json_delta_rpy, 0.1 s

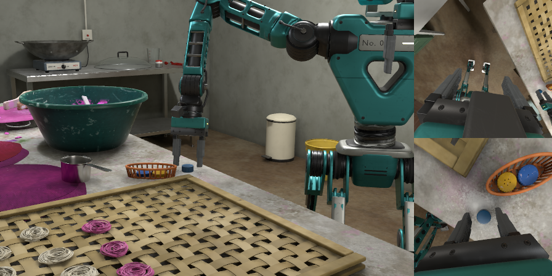R 218 -520 26, 26 0 -97, -2 -100 0, 55. L 452 -9 316, 0 0 -100, 0 -100 0, 94. Camera 1484 -244 405, -96 -17 -23, -18 98 1

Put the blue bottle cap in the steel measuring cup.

{"right": {"position": {"x": 0.6, "y": 0.2, "z": -0.1}, "grip": 0.29}}
